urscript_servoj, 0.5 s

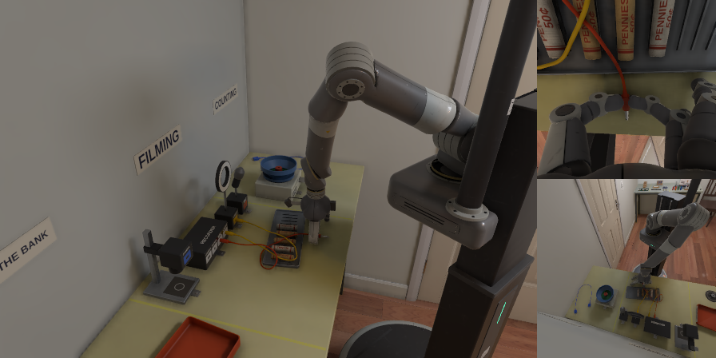R joints -71 56 -37 128 73 33 7, 377 205 14, 0 -6 -100, 65 -75 5, 5, tips 0 -17 156, 30 109 168, 0 12 159, -30 108 170. Torso joints 855. Base. Camera -379 960 834, 70 -52 -49, -60 -80 -1
servoj([-1.2412, 0.9844, -0.6521, 2.2339, 1.2771, 0.5707, 0.1269])
rq_move(246)
set_thumb([0.000, -0.017, 0.156])
set_index([0.030, 0.109, 0.168])
set_middle([0.000, 0.012, 0.159])
set_ring([-0.030, 0.108, 0.170])
set_torso([0.855])
set_base([0.000, 0.000, 0.0000])

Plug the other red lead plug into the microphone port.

servoj([-1.2758, 0.9143, -0.7075, 2.2656, 1.1682, 0.5997, 0.1904])
rq_move(255)
set_thumb([0.000, -0.004, 0.150])
set_index([0.030, 0.095, 0.176])
set_middle([0.000, -0.008, 0.147])
set_ring([-0.030, 0.099, 0.175])
set_base([0.000, 0.000, 0.0003])
